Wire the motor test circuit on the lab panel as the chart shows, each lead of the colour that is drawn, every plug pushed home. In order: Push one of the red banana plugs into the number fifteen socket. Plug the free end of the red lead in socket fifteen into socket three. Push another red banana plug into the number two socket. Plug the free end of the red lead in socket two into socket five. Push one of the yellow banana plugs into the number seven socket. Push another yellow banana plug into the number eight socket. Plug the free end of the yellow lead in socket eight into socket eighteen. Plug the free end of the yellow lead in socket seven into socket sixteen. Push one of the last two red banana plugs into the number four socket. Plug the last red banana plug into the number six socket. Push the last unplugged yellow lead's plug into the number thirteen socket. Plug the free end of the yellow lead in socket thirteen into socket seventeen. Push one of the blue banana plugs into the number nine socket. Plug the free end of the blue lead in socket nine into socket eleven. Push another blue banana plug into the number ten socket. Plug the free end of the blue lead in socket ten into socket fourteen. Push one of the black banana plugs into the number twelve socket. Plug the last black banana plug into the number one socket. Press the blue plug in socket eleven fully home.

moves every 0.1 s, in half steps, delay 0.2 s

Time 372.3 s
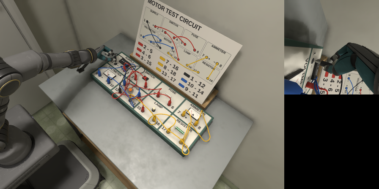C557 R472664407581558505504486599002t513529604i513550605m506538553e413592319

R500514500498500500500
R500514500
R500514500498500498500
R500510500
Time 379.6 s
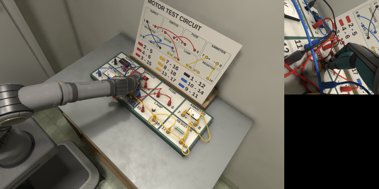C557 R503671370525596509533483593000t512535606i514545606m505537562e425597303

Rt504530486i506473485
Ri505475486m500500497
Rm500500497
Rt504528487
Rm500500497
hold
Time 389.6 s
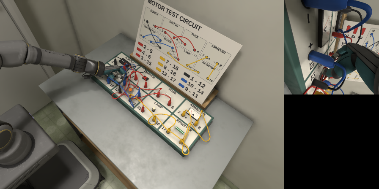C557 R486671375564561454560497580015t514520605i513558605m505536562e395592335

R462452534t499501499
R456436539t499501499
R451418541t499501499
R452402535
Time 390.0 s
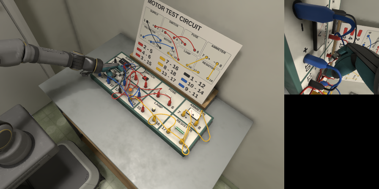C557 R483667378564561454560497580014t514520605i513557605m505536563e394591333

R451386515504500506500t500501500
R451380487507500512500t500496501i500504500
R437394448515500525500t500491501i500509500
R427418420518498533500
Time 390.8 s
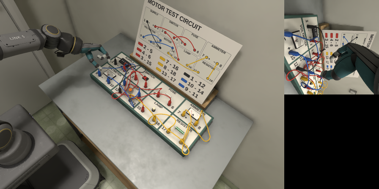C557 R466640375555573460560498580025t513513605i513566605m505536563e386582308

R491498487
hold
R500500498500500502500
hold
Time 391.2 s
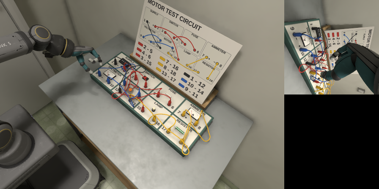C557 R460638368548580464560500580026t513512605i513566605m505536563e383581298

hold
hold
hold
hold
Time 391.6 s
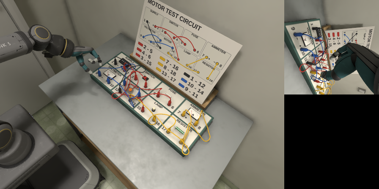C557 R460638368547580464560500580026t513512605i513566605m505536563e383581298

hold
hold
hold
hold
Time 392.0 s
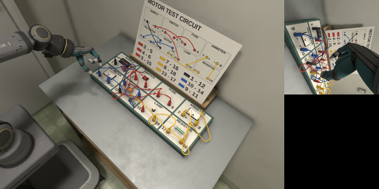C557 R460638368547580464560500580026t513512605i513566605m505536563e383581298

hold
hold
hold
hold
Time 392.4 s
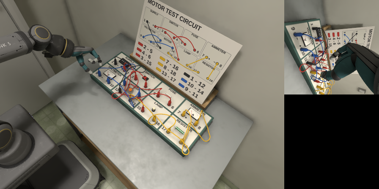C557 R460638368547580464560500580026t513512605i513566605m505536563e383581298

done
